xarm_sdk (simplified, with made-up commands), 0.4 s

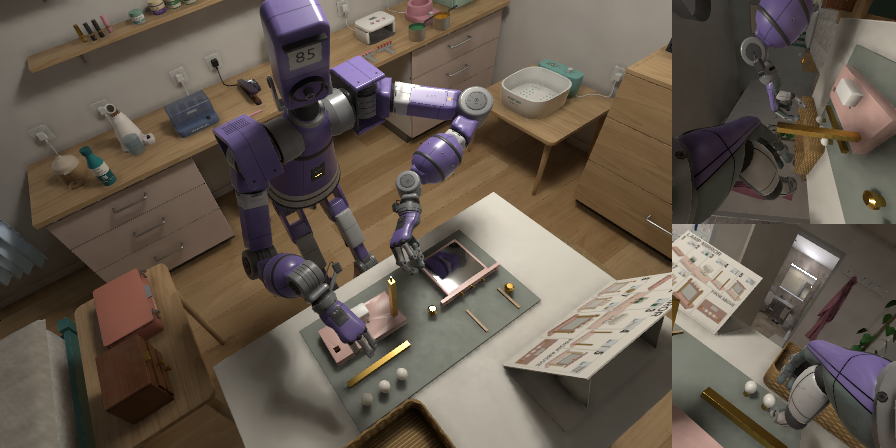R 552 -203 144, 27 10 -96, 96 8 28, 31, tips 16 24 124, 23 70 125, 6 70 124, -10 40 65. L 485 23 193, 78 -5 -63, -18 94 -30, 20, tips 15 -29 125, 24 -65 125, 6 -64 125, -10 -40 66. Base. Camera 935 -370 1087, -60 26 -75, 55 82 -15
right.set_servo_cartesian([551.5, -203.4, 144.0, 163.5, -4.2, 96.1])
right.set_gripper_position(274)
right.move_thumb(15.7, 24.1, 123.6)
right.move_index(23.3, 69.8, 124.9)
right.move_middle(6.0, 70.2, 124.4)
right.move_ring(-10.0, 40.3, 65.4)
left.set_servo_cartesian([484.7, 22.8, 193.2, -154.2, 45.8, -149.9])
left.set_gripper_position(179)
left.move_thumb(15.4, -29.3, 124.6)
left.move_index(23.8, -64.6, 125.5)
left.move_middle(6.0, -64.3, 125.4)
left.move_ring(-9.9, -39.9, 65.8)
base.move(0.0, 0.0, 0.0)

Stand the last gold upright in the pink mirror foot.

right.set_servo_cartesian([565.9, -205.2, 68.8, 170.8, -9.5, 89.9])
right.set_gripper_position(317)
right.move_thumb(14.7, 21.1, 124.6)
right.move_index(23.3, 71.8, 125.9)
right.move_middle(6.0, 72.3, 125.4)
right.move_ring(-10.0, 40.3, 66.4)
left.set_servo_cartesian([508.4, 42.0, 244.0, -154.1, 30.0, -143.6])
left.set_gripper_position(178)
left.move_thumb(15.4, -29.1, 124.6)
left.move_index(23.7, -64.0, 125.5)
left.move_middle(6.0, -64.5, 125.5)
left.move_ring(-9.9, -40.0, 65.4)
base.move(-0.2, 0.1, 0.0)
